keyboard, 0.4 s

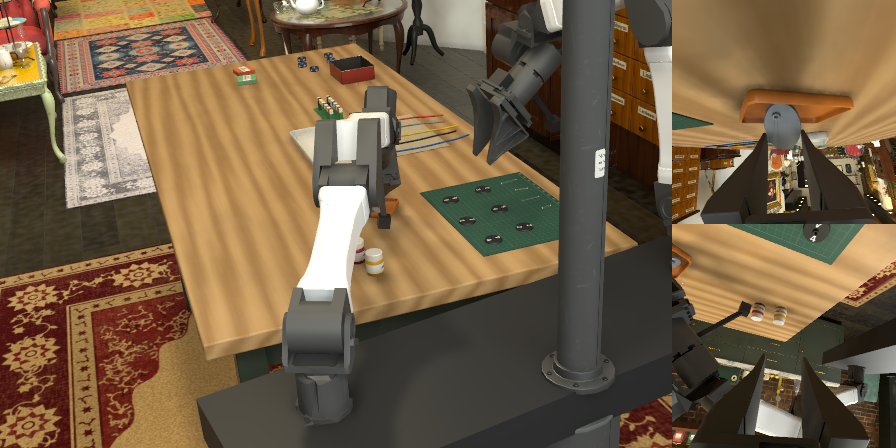R 200 561 1398, -71 63 -31, 47 11 -87, 36. L 12 687 1561, -10 63 77, -99 0 -12, 33. Camera 1526, -4 43 90, 100 9 0

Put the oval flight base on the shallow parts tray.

R> x1 L> a1 f16 w2 x1
